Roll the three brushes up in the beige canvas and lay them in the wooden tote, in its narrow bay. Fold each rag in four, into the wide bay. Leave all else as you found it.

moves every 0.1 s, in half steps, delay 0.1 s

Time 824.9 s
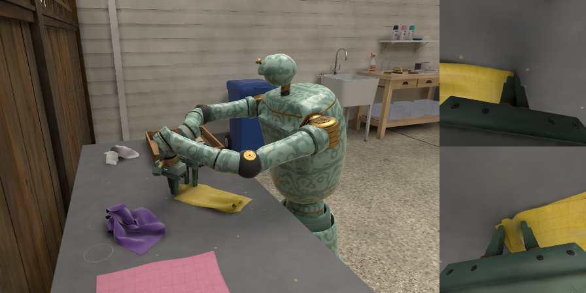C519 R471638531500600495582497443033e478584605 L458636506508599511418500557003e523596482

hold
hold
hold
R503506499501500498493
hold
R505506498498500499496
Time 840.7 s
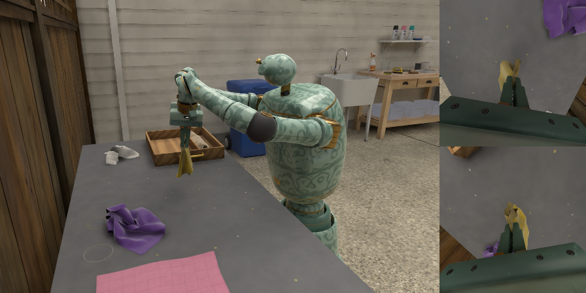C519 R463590539491599490599510513004e478562611 L467591512489599505401489488004e530561471

R455488539500476511500 L479486539501474509500
R462488533499480508500 L484488532501478509500
R473492522500484504500 L490490522500484506500
R482494514500490504500 L492494514499490504500
hold
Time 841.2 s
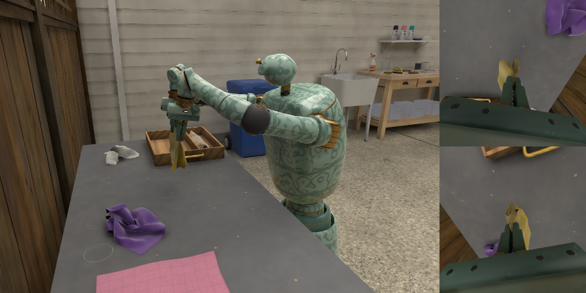C519 R453588547487598488593516532004e476565617 L462588521482598502406483469004e527558478

R499498504
hold
hold
L503498499500500500500
hold
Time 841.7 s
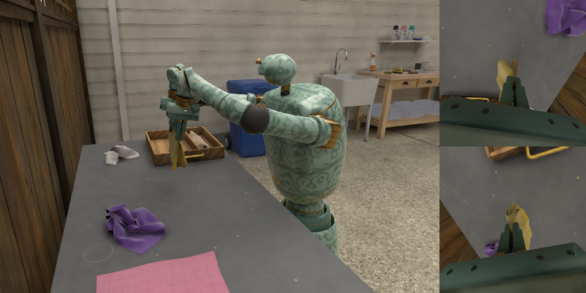C519 R452588548486598488593518532004e476565618 L462588521481598501407483468004e526557479

hold
hold
hold
B500498500
B500492500
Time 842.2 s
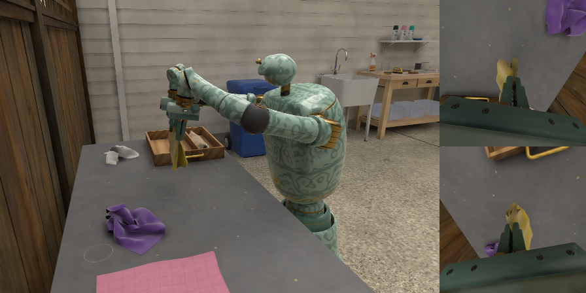C519 R452588548486598488593518532004e476565618 L462588521481598502407483468004e526557479

B501484500
B501476500
B501467500
B501459500
R501498503500500500500 B502451500
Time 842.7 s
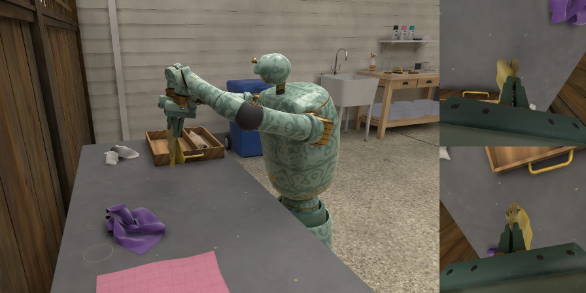C519 R448588558486598488593517532004e472565627 L457588532481598502407483468004e523557488

L501500503 B502446500
B502441500
B502435500
R500498506 B502432500
B502427501
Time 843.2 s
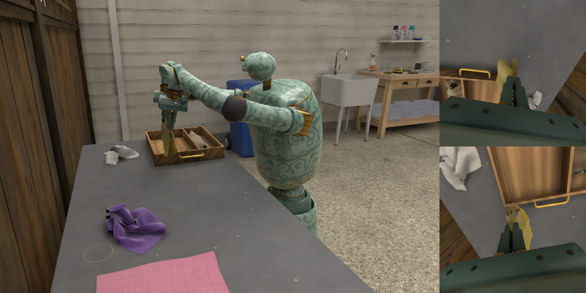C519 R437588587486598488593517532004e462565654 L446588560481598502407483468004e512557515

B502427500
B502428499
B503427500
B503429500
B502432500
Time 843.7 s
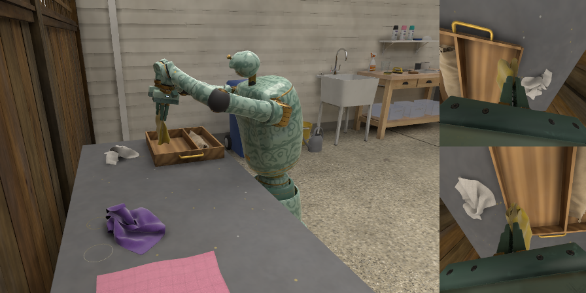C519 R423588623486598487593517532004e448565689 L433588596481598502407483468004e499557550

B502436500
B502442500
B502446500
B501454500
B501462500
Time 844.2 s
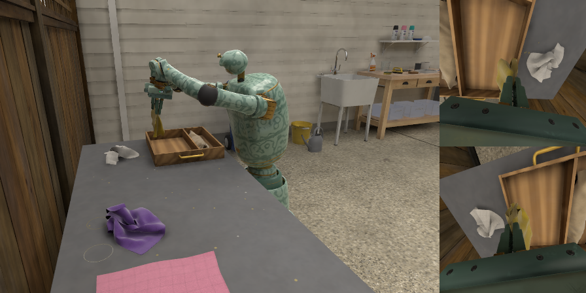C519 R412588652486598487593517532004e436565720 L421588626481598501407483468004e487557581

B501469500
B501477500
B500486500
hold
hold
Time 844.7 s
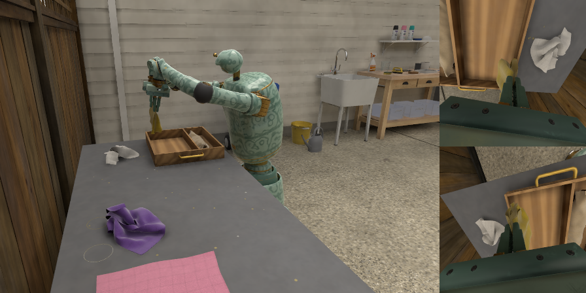C519 R407588664486598487593517532004e431565733 L417588637482598501407483468004e482557594

hold
hold
hold
hold
L502500501
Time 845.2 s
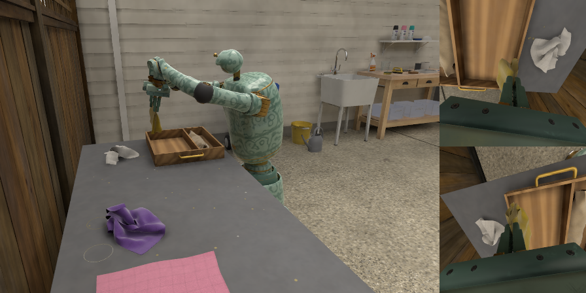C519 R407588663486598487593517532004e431565734 L417588637481598502407483468004e482557595

R502504501 L502504501
R503510499 L503508499
R506520496 L504518495
R506528496 L506528496
R506536496 L506536496
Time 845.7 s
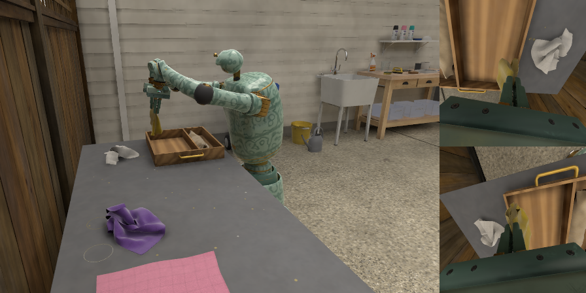C519 R408592663486598488593517532004e431568734 L418592636481598501407483468004e482560593

R508540495 L506540496
R508542495 L508542497
R510540495 L510540497499500502500
R512534496499500504500 L511534498499498504500
R517530500498500506500 L515530501498498506500
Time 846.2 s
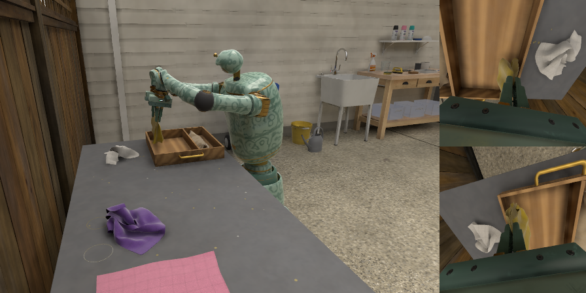C519 R410602661486598488593518532004e430574734 L419602635481598501407482468004e482565590

R518526503497498507500 L518526504497500507500
R519522505497498507500 L519522505497500507500
R521520508496500509500e498526516 L521520506497500507500
R522518508498500510500 L521518506496500509500
R522518508498500510500 L522520508498500510500
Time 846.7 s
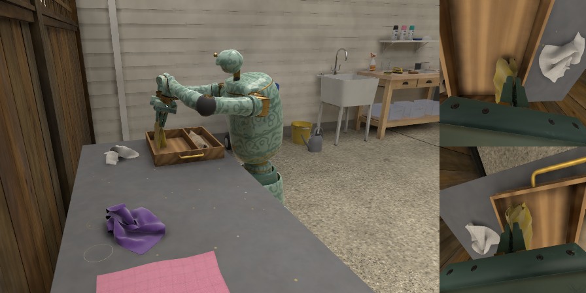C519 R414608663478596485591526532004e429581738 L423609636474597498409475468004e484569585

R521518506497500507500 L522520508499500508500
R521520506497500507500 L523520507497500507500
R521522508497500507500 L521520506497500507500
R522520508497500507500 L521518506497500507500
R523520507497500507500 L521518508497500507500
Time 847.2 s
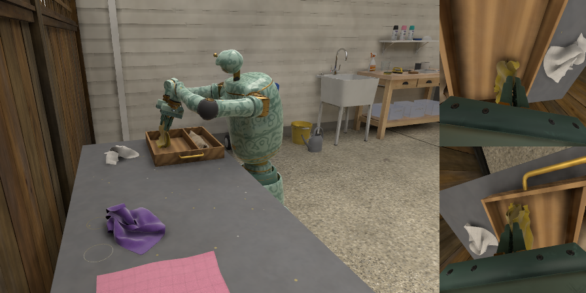C519 R420614664471594482589533531004e429585742 L429614638466594496411467469004e487573582

R521520506499500508500 L521520508497500507500
R521520506500500506500 L521520508497500507500
R519520505498500506500 L521518506500500506500
R519518507497500507500 L521518506500500506500
R519518507497500507500 L519520507498500506500
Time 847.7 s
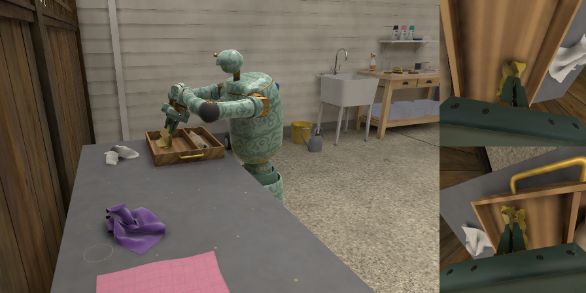C519 R425619666465592480587539530004e430589745 L434619640460592494413461469004e488575580

R517518506498500506500 L517520506498500506500
R517518506498500506500e503520503 L517518506498500506500
R518518504500498506500e503520503 L518518504497500507500
R518518504500500506500e503516503 L518518504497500507500
R518518504498500506500 L517516506498500506500
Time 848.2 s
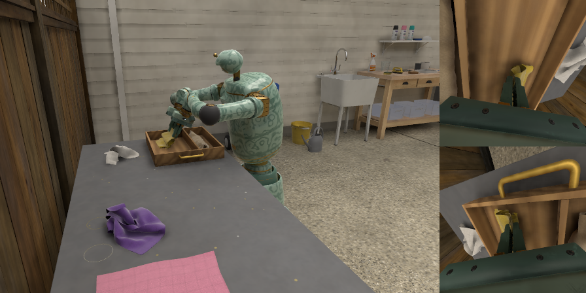C519 R429625668459589479584545530004e430594746 L439625642455589492416454471004e489579579

R517518506498500506500 L517518506498500506500
R515518506498500506500 L515518506498500506500
R515516506498500506500 L516516504
R516516504 L516516504499500504500
R513516505499500504500 L513514505499500504500
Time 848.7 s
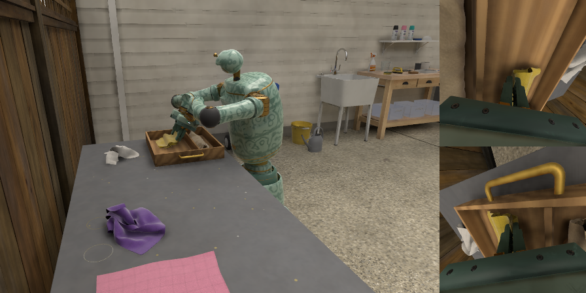C519 R433629669456587477582550529004e431597747 L442630643451587490418451471004e489581579

R509512504 L509512504499500504500
R507508503500500504500 L507508503
R506504502 L506506502
hold
hold
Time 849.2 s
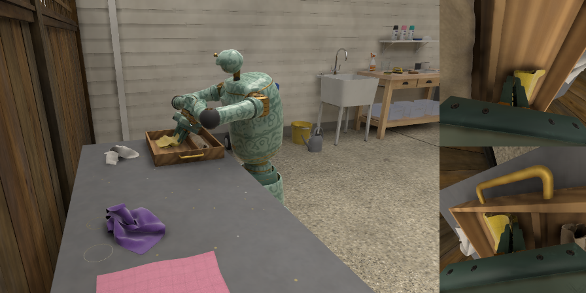C519 R435632670454585477581552529004e431599747 L444632644450586489419449472004e488583579

R500500500
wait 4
R500492500 L498494499
R496486499499500497500 L496486499
R491476496500500496500 L491476496501500498500
R484466496502500494500 L484466496502500494500
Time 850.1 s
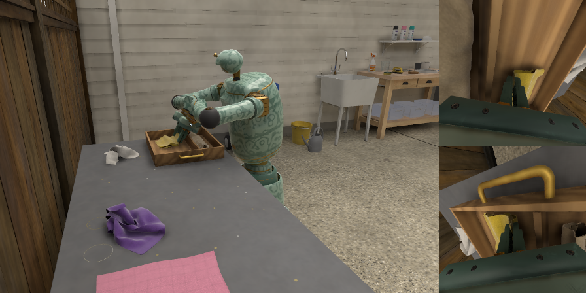C519 R434631669454586476581551528004e431598747 L443631644450586490419449472004e488582579

R481458495502500494500 L481456495502500494500e501480498
R477452493501500492500 L479450494502500494500
R475448493501500492500 L476448491503500493500
R473446492503502493500 L473448492503500493500
R472444489502500494500e497466486 L471446491502500494500
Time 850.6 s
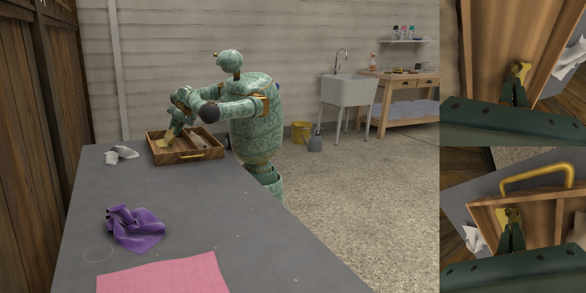C519 R429620668460589478584545529004e430590747 L438620642455589492416454471004e489576579

R470444489502500494500e497470486 L469444491502500494500
R467442490502500494500 L467442490502500494500
R466442489502500494500 L466440489502500494500
R467442490500500494500 L466442487502500494500
R467442490500500494500 L468444488502500494500
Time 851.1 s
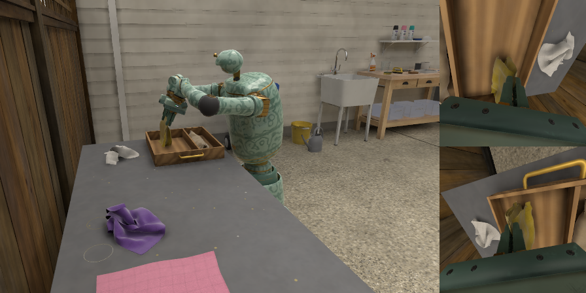C519 R421605665465592481587539530004e429580743 L430606639460592494413460470004e488568581

R464448488502500494500 L464448488501500496500
R460456487501500496500 L460454487501498496500
R454468485 L456468486
R453478484e503500469 L453478484500500500500
R449484483e504506467 L448484485
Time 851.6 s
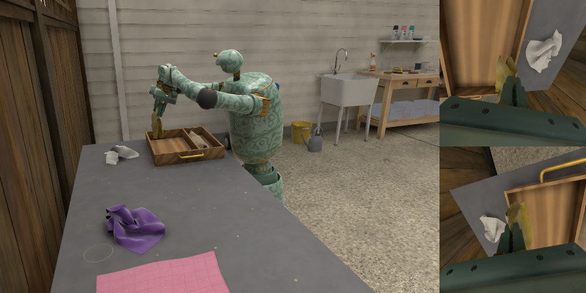C519 R409593661470594482589534531004e430572735 L418593635465594495412465469004e485562587

R447488482e505506465 L446486484
R448492485e503502463 L449490483
R450496485e505504465 L451494483
R460502487e504508472 L460504487
R471512491 L469512491
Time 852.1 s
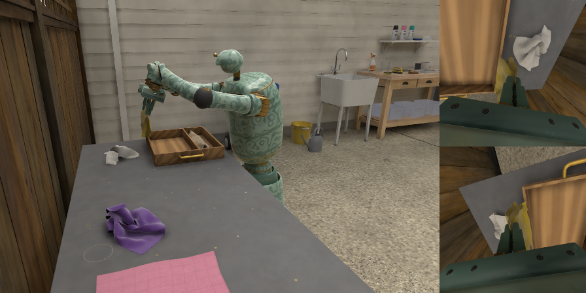C519 R396590656471594482589534531004e431573727 L405591630465594496411466469004e480563594

R483524494 L482524496
R491534496 L491532496
R498538499 L499536497
R504534501 L504534501
R515530506 L515530506
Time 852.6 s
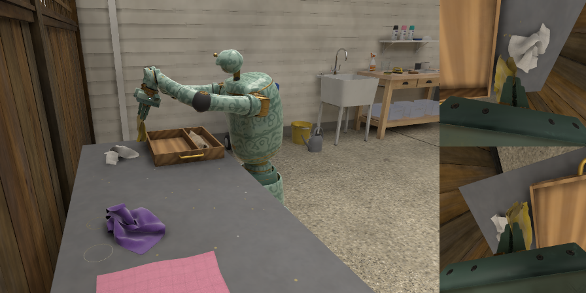C519 R392597655470593481589535531004e431578726 L401598629465593496412465469004e479568594

R524526509 L524526509499500502500
R533520510499500502500 L533520510
R538516512 L539516510499500502500
R542516514499500502500 L542516514499500502500
R540516513501500503500 L540516513499500502500
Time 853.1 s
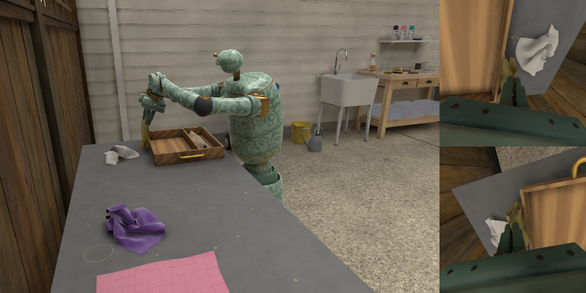C519 R399604658468593481588537530004e430584734 L409605631463593495412463469004e482572588

R538516512501500503500 L538518512499500502500
R536520512499500502500 L536520512499500502500
R534522513499500504500 L534522511499500504500
R532524512 L532522512
R533522510499500502500e501520515 L533522510499500504500
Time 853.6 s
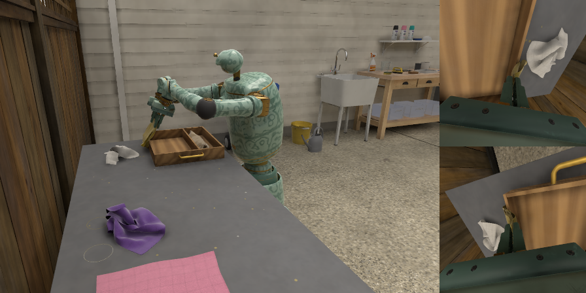C519 R408609661465592480587540530004e430586738 L417610634460591494413460470004e485573584

R533522510499500504500 L533522510499500504500
R533522510499500504500 L533524510499500504500
R531522509499500504500 L531522509499500504500
R531524509 L530522511
R528522511499500504500 L528522511499500502500
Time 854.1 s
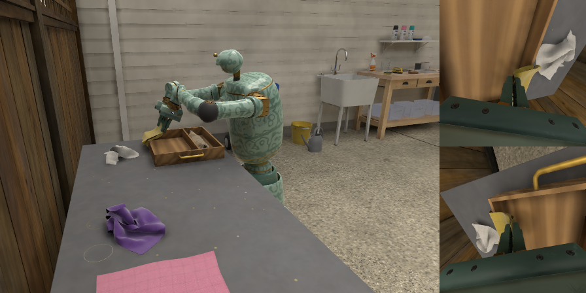C519 R416615663462590479585543529004e430591743 L425616637457590492415456470004e487576581

R524518509499500504500 L526520510499500504500
R525518507500500504500 L525518507499500504500
R523518507 L523518507499500504500e504516495
R523518507499500504500 L521518506499500504500
R522518508499500504500 L521516508499500504500
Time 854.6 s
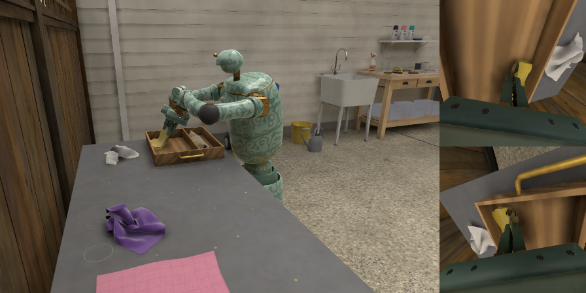C519 R423621666459589478584546529004e430594746 L432622640454588491417453471004e488579580

R522518508499500504500 L522516508499500504500
R521516508499500504500 L523518507499500504500
R521516506 L523518507499500504500
R521516506499500504500 L521516508
R521514508 L521514508499500502500
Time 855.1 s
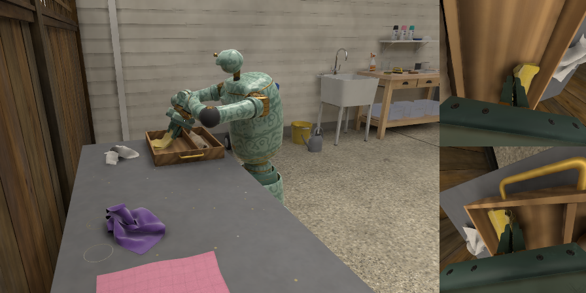C519 R428626668456587477582549528004e431597747 L437627642451587490418450471004e489581579

R521514508e504514501 L519512507499500502500
R519512505 L519512505
R518512504501500503500 L519512505499500502500
R517512506 L519512505
R519510507 L517510506
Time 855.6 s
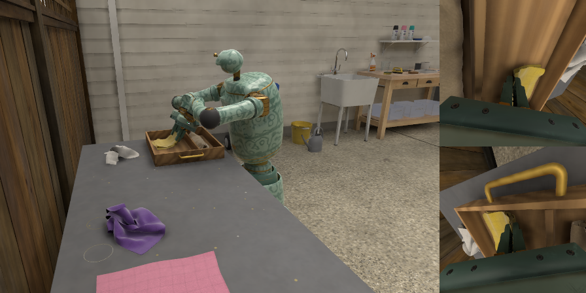C519 R433630669454586477581551528004e432599747 L442630643449586490419449472004e489583579

R515508506 L515508506
R512506502 L511506504
R508504501 L507504503499500502500
R504502501499500502500
L502500501
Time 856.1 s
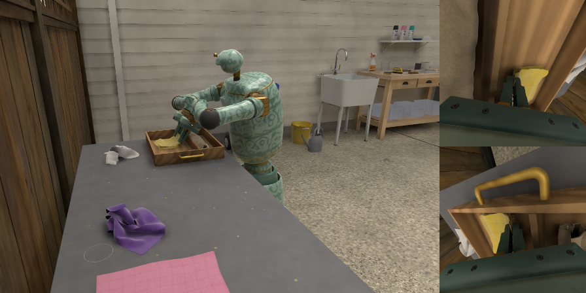C519 R436632670454586477581551528004e432600747 L445632644449585489419448472004e488583580

hold
hold
R500498500500500500510 L500498500502500501510
R500498500500500500505 L500498500502500501505
R502498501500500500508 L502500501500500500500
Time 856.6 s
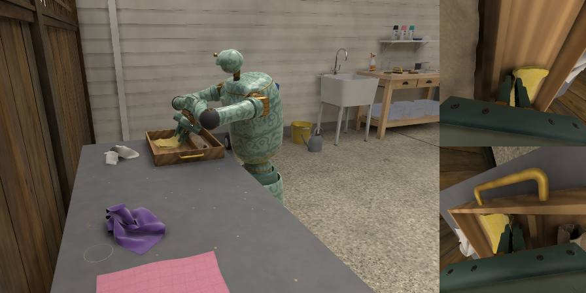C519 R436632670454586477581551528006e432600748 L445632644449585490419448472014e488584580

L502500501500500500503
hold
hold
R500500500500500500507 L502498501500500500507
hold
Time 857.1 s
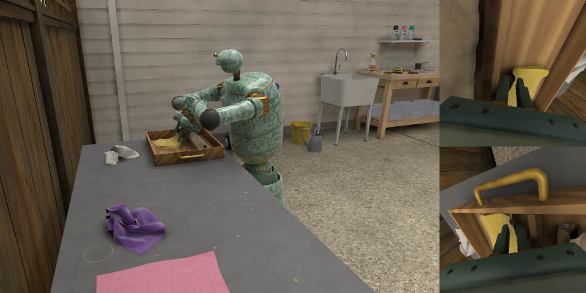C519 R436632670454586477581551528014e432600748 L445633644449585490419448471015e489584579

hold
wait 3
R504496501 L506498502
R506492502 L507496503
R509486504 L511490504
R512480502 L515484506498500499503
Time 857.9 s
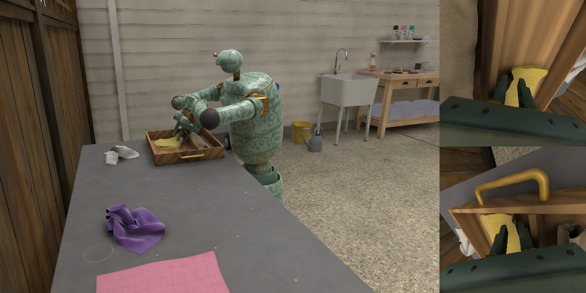C519 R436631671454586477581551528021e432599748 L445632644449585490419448471021e489583579

R514474503 L519478507498500499503
R516474504500498500503 L519474505
R515472506 L519472505
R512468507 L516470504501500498504
R503460508501500496500 L508462497501500496500
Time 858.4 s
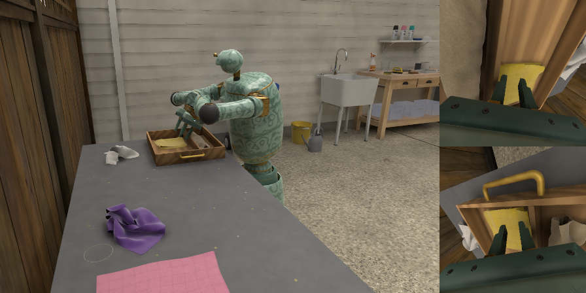C519 R440624672454585476581552528024e430591747 L449625646449586490419449472025e488576580

R495454507503500493500e495466507 L502456490501500492500
R486446510502500488500 L494446483502500490500
R481442512502500488504 L489442479504500489503
R476438512505500487500 L488438476505500487500e521472484
R475438510505500487500 L488440474503500486500e517474489
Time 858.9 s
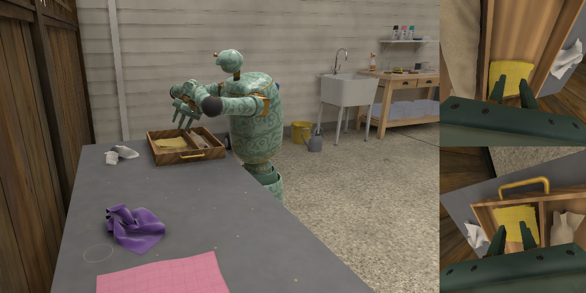C519 R436612674461589478585544530028e429583749 L448613642456590492415456471028e491569577

R477444510504500489500 L490444477502500488500
R481452510504500491500 L490452481504500489500
R486464508503500493500 L492464486503500493500
R492476503 L495478492
R497490503501500498500
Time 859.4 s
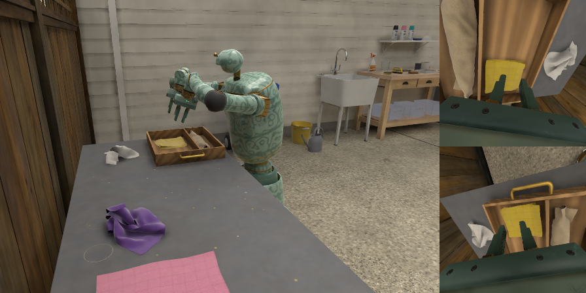C519 R431599676470594482588535531028e430572752 L445600637465594495411465470028e495562575

R499496502 L500496500
hold
L503500499501500498500
hold
hold
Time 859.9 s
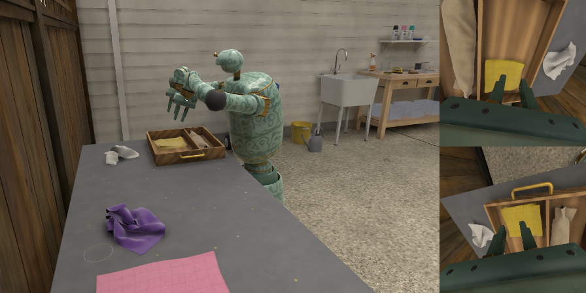C519 R431599677470594482588534531028e430572752 L445600636466594495411466470028e495562575

L498498499500496500500
L493498497503492499503
L483500494507486498500
L476502489511480498500
L471500485513474499500
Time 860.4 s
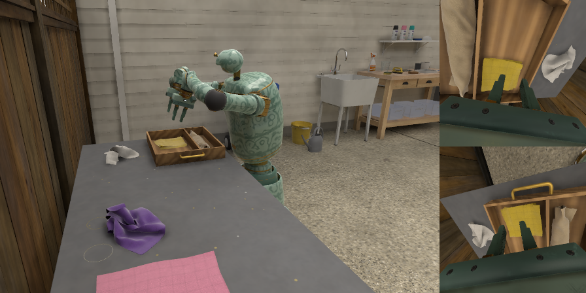C519 R431599677470594482588535531028e430572752 L443600635467594496413468462031e495562575

L469500486513470499500
L467500485514470497500
L465500485516470497500
L465500485516470497500
L466500483516470497500
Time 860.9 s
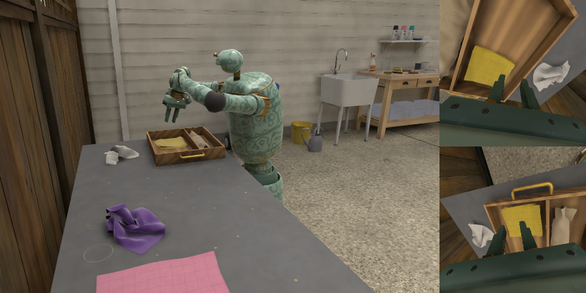C519 R431599676470594482588535531028e430572752 L433601631470595501428478434031e494563576

L465500485516470497500
L465500485515470499500
L465500485515470499500
L465500485516470497500
L465500485514470497500
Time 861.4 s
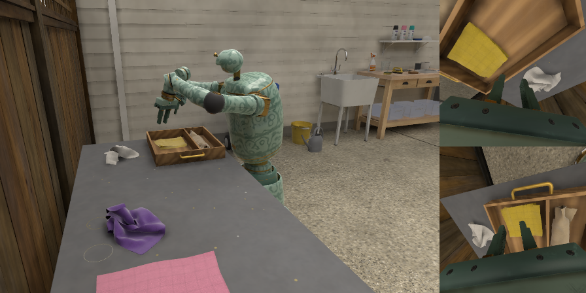C519 R431599677470594482588535531028e430572752 L425601627471596506446489416031e493565576

L463504484513470499500
L463510484511470500500
L463518484509468499500
L463528486504466500500
L463534486502466501500
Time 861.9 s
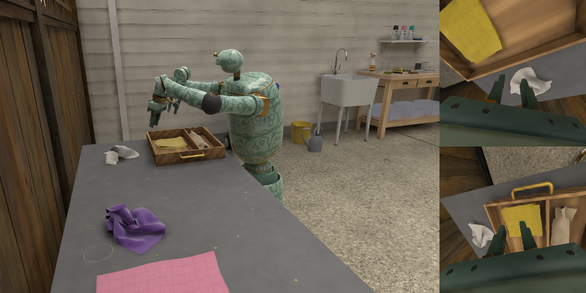C519 R431599676470594482588535531028e430572752 L415604622471595508472500404031e490566579

L462536488500466500500
L463538486500466500500
L463540486500466500500
L463540484499466502500
L461538485499466502500
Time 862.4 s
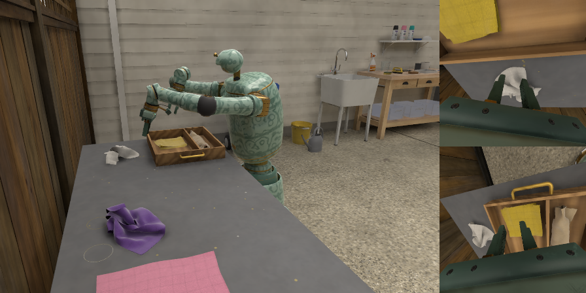C519 R431599677470594482588535531028e430572752 L405615618471596499503500400031e485570585

L463538486500468500500
L467534490500470500500
L472528489499474502500
L481520493499482502500
L489512496500488500500
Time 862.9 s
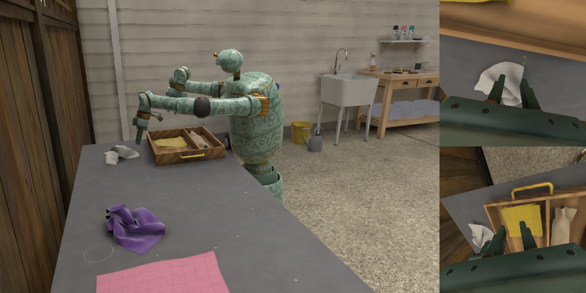C519 R431599677470594482588535531028e430572752 L396624614473596492530500405031e479574593

L494504498
hold
hold
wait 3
L501498503
hold
